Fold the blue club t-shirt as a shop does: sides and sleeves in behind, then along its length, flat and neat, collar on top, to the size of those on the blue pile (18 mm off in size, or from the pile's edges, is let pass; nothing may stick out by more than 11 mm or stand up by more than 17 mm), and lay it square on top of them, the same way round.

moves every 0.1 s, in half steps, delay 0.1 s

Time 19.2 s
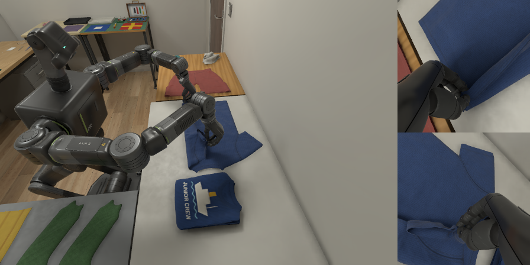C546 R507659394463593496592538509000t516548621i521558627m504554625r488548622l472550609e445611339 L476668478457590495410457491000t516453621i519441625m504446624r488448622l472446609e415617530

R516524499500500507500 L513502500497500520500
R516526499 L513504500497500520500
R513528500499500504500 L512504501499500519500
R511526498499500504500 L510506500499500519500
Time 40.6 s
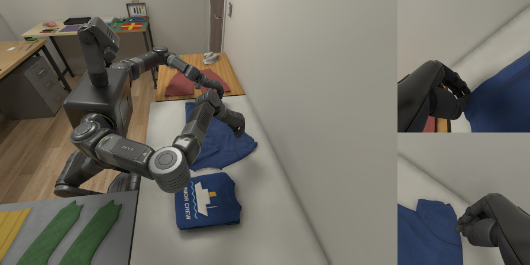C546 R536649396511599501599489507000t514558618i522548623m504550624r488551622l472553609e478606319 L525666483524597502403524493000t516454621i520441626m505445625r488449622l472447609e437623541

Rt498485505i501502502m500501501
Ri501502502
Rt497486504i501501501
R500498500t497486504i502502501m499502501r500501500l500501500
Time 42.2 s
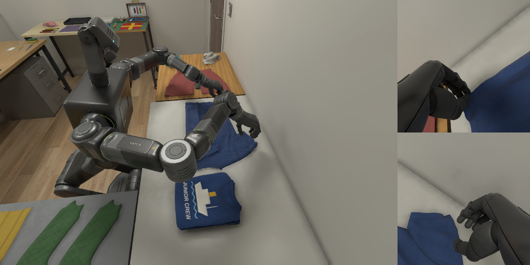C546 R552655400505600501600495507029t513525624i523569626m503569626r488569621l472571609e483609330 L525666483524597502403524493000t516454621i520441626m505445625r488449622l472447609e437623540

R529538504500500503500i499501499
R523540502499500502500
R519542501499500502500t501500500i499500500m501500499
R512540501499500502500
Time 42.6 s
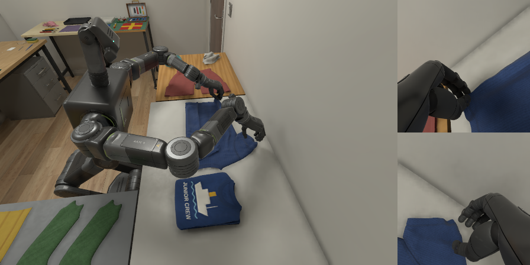C546 R558662401503600500600497507033t514523624i522571625m503571626r488571621l472573609e484613335 L525666483524597502403524493000t516454621i520441626m505445625r488449622l472447609e437623540

R507538500
R503536500
R501532498
R498528499
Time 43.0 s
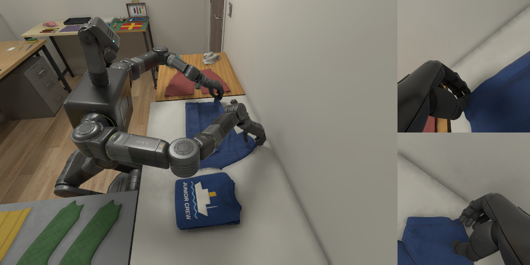C546 R560670401502600500600498507033t515523624i521571625m504571625r488571621l472573609e485617337 L525666483524597502403524493000t516454621i520441626m505445625r488449622l472447609e437623540

R497522498
R497512498
R498506499
hold
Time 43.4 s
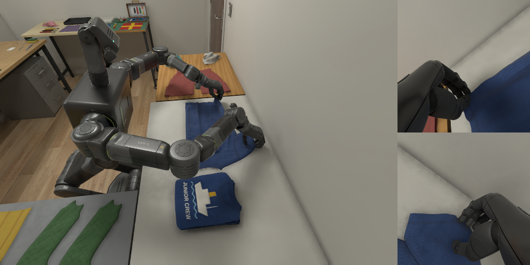C546 R560674401502600500600498507033t515523624i521571625m504571625r488571621l472573609e485619337 L525666483524597502403524493000t516454621i520441626m505445625r488449622l472447609e437623540

Rt501500500
hold
hold
R495506496i500501500 L498496499
Rt501502500i500499500m500498500r500498500l500498500
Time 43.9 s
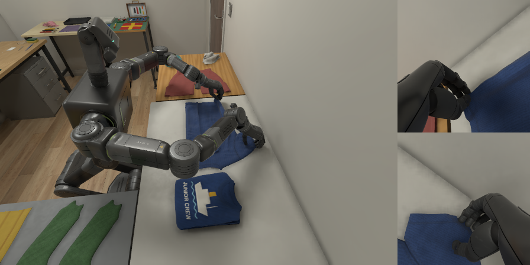C546 R561674402502600500600498507033t514522624i521570625m504570625r488571621l472573609e485619338 L525666483524597502403524493000t516454621i520441626m505445625r488449622l472447609e437623540

R492504497t501504500i500497500m500499500r500494500l500495500
R492504497t501509499i500494499m500498500l500495500
R491504496t502514497i500492498m500497499r500496500l500496500
R492504497t502513497i500493498m500496499r500497500l500497500
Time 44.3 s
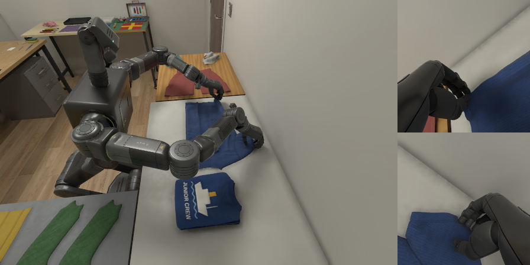C546 R560675401502600500600498507024t515528624i521566625m504569625r488566622l472568609e485619337 L525666483523597502403524493000t516454621i520441626m505445625r488449622l472447609e437623540

R492504497i500495499l500497500
R492502497t500505499i500497500m500497500r500497500l500497500
R491500498i500498500
R491500498t500503499i500497500m500498500r500498500l500498500
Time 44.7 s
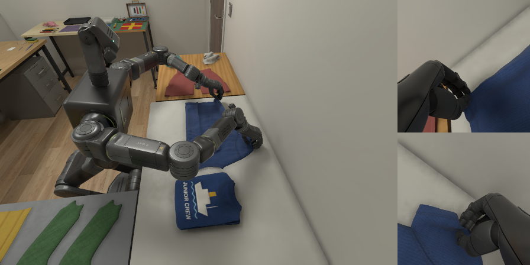C546 R559675401503600500600497507008t516539621i521561624m504564624r488562622l472564610e485619336 L525666483524597502403524493000t516454621i520441626m505445625r488449622l472447609e437623541

R492500497i500497500m500498500r500498500l500498500
R491500496t500502500m500498500r500498500
R491502496t500502500i500498500m500498500r500498500l501498500
R492502497t500503500i500497500m500498500r500498500
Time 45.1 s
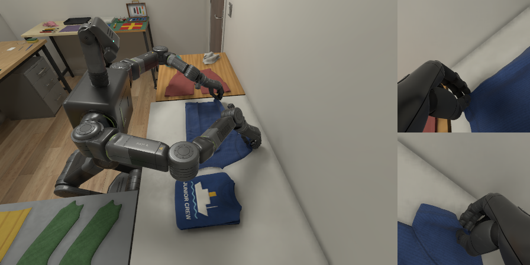C546 R558675401503600500600497507004t516541621i521558624m504562624r488560622l472562609e485619336 L525666483524597502403524493000t516454621i520441626m505445625r488449622l472447609e437623541

Rm500498500r500498500l500498500
Rt500503499i500496499m500498500r500498500l500498500
Rt500504499m500498500r500498500l500497500
Ri499496499m500498500r500498500
hold
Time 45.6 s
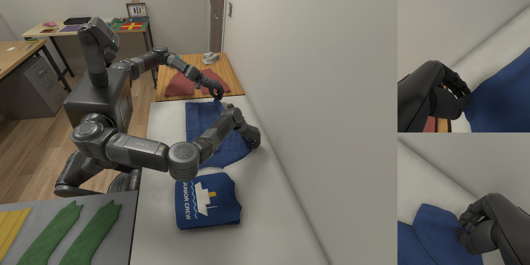C546 R557675401503600500600497507002t516542621i521558624m504559624r488557622l472559610e485619335 L525666483524597502403524493000t516454621i520441626m505445625r488449622l472447609e437623541

Rt500505499i500495499m500498500r500499500
Rr500499500l500499500
Ri500494498r500498500
Rt500506498m500498500l500498500
Rr500498500
hold
Ri499493498m500498499
